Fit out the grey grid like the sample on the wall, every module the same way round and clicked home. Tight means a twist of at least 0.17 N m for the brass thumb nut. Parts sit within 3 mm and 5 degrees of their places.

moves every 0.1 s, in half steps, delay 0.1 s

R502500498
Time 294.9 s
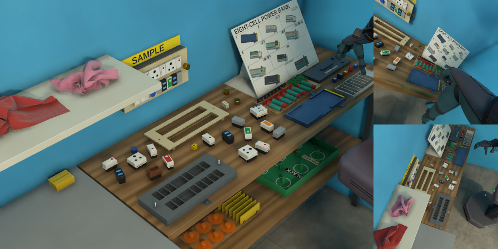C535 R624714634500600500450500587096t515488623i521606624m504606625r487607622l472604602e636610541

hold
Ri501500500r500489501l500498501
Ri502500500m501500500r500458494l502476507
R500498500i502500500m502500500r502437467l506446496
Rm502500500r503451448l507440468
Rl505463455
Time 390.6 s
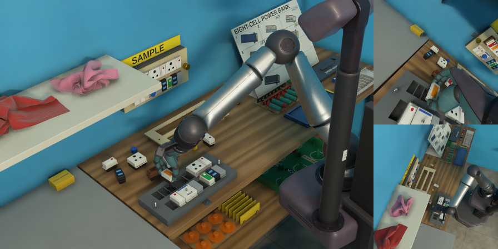C535 R470764562502600496433504574040t516520624i524575625m506575626r490543556l478542551e558670585

R502524498
R502524500
R502524500
R502522500
R502520498
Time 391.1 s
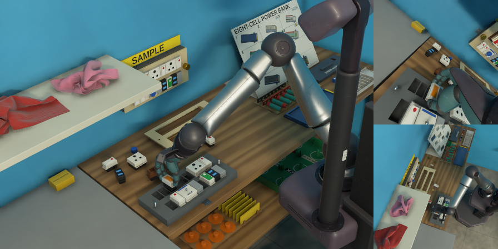C535 R470770562502600496433505574040t515520624i524575625m507575626r490543556l478542551e556672585

R502520498
R504522498
R504526498
R504530498
R504536498
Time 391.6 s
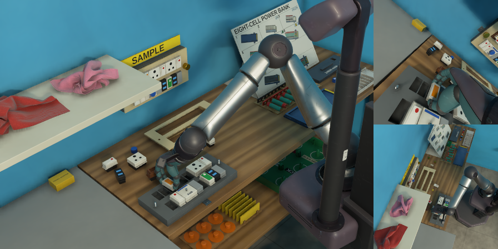C535 R470774562501600496432504574040t514520624i524574625m507575625r490543556l478542551e553673586

R504540498
R504538498
R506530498
R506520498
R506508498
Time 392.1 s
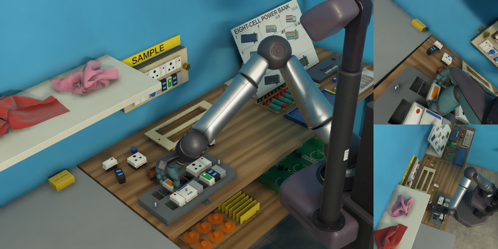C535 R470775562500600497433502574040t514518624i524572624m506574623r490543556l478542551e552674585

R506498498
R504490498
R504490498
R504490498
hold
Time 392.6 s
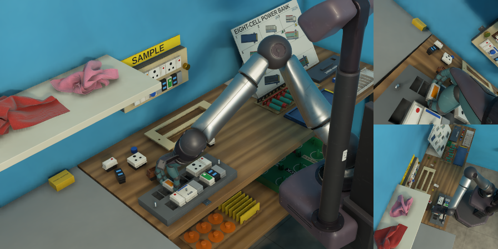C535 R470775562502600496433504574040t515519624i524574625m507575625r490543556l478542551e553674585

hold
R502496498t501513498i499493499m499492498
R502498500t500499500i500499500m500499500
Rt500497500i500502500m500502500
R502492500t500496500i500504500m500504500
R502472500m500504500
R498452504i500501500m500501500
R480448531504500504500t501494500i500504500m500504500r500500503l500499501
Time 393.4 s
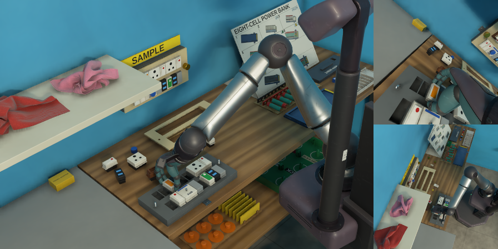C535 R470773562502600496432504574048t514516624i524578625m507579625r490543556l478542551e554673585

R457458560511500509500r500499504l501498505
R435480588517500513500t500496500r500498507l500498504
R425496602519500515500t500499500l500500504
R422506608519500515500r500500503l501499504
R422508608519500515500i500501501r500500502l501499504
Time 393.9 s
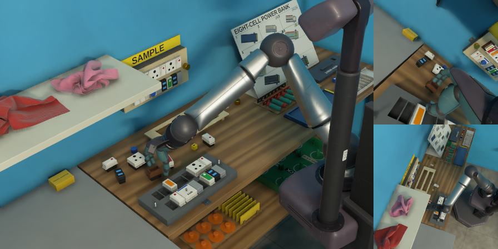C535 R461766573497600502432496574057t515510625i524582625m507583625r490541562l478540555e554674587

R427508598517500515500r500500502
R436506586515500513500
R451504565513500511500r500499501
R465502548511500509500
R481502527
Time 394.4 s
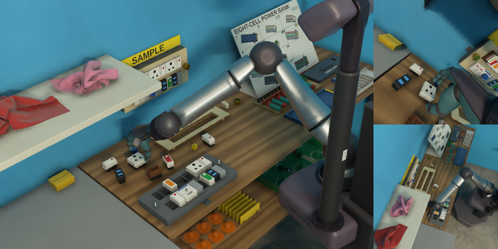C535 R443767597486598515434480572058t515510625i524583626m507583625r490541566l479539559e547682591

hold
hold
R502498500
hold
R502500500498500498500
R500506502491500490500
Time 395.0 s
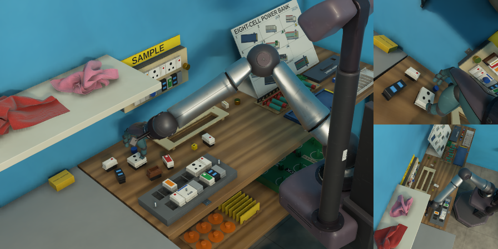C535 R440768600484597518434476571058t515510625i524583626m507583625r490540566l479539559e546683591

R500512504481500483500
R498516504475500477500
R498516504473500477500
R498514500481500483500
R500512500489500491500
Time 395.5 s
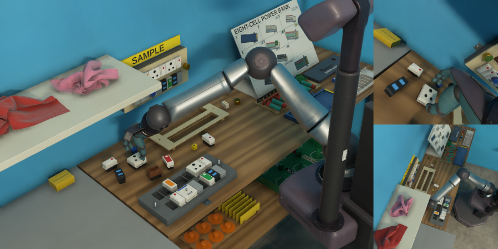C535 R440771601496600505432494573058t515510625i524583626m507583625r490540566l479539559e544688595

R502514498
R504518500
R504520500
R502518500
R502514498t500505500i499498500m500497500
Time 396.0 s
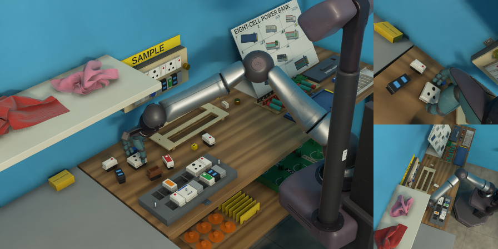C535 R440775601500600500432500574058t515510625i524583626m507583625r490540566l479539559e543692597

R502508500i500496500m500495500
R502504500t500512500i500489500m500488500
R502502500t500501500i500499500m500499500
Rt500506499i499497499m500497499r500500499
Rt501511498i499496499m500496498r500500497l501501498
